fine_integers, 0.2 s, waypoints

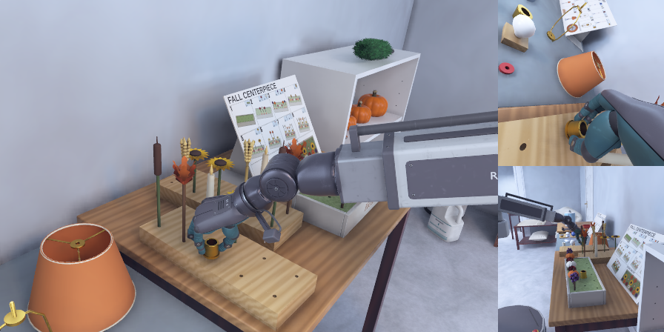R 673 -93 73, 10 -35 -93, 97 26 1, 23, tips 15 28 122, 24 67 123, 6 66 123, -8 29 70, -17 31 63. Base. Camera 509 574 579, 14 -89 -42, -98 -19 9
67343,-9273,7272,17256,22401,-3130,2296,1535,2815,12199,2383,6663,12296,641,6559,12278,-803,2912,7033,-1717,3088,6257,0,0,0

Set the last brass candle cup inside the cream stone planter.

67294,-9230,10636,17253,22399,-3129,821,1612,3501,12005,2299,6381,12223,635,6212,12171,-813,2905,6818,-1632,3106,6190,-16,11,-1
